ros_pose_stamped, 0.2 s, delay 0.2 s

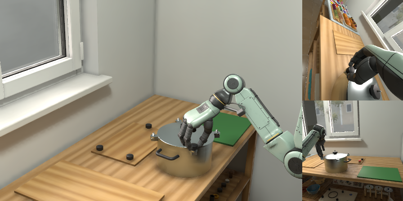R 446 138 938, 15 -2 -99, 42 91 5, 23, tips 19 34 148, 31 77 150, 8 76 150, -13 48 79. Base. Camera -447 1210 1662, 67 -64 -37, -68 -73 2
pose: {position: {x: 0.4460, y: 0.1385, z: 0.9384}, orientation: {x: 0.214, y: 0.974, z: 0.008, w: 0.073}}
gripper: {position: 0.0234}
thumb: {thumb_x: 0.0189, thumb_y: 0.0338, thumb_z: 0.1483}
index: {index_x: 0.0307, index_y: 0.0765, index_z: 0.1496}
middle: {middle_x: 0.0080, middle_y: 0.0761, middle_z: 0.1501}
ring: {ring_x: -0.0133, ring_y: 0.0484, ring_z: 0.0788}
base: {forward: 0.0000, left: 0.0000, turn_left: 0.000}

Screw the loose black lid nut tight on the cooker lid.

pose: {position: {x: 0.4457, y: 0.1394, z: 0.9385}, orientation: {x: 0.491, y: 0.871, z: 0.012, w: 0.029}}
gripper: {position: 0.0077}
thumb: {thumb_x: 0.0200, thumb_y: 0.0438, thumb_z: 0.1467}
index: {index_x: 0.0298, index_y: 0.0720, index_z: 0.1486}
middle: {middle_x: 0.0079, middle_y: 0.0696, middle_z: 0.1483}
ring: {ring_x: -0.0133, ring_y: 0.0485, ring_z: 0.0736}
base: {forward: 0.0001, left: 0.0000, turn_left: 0.000}
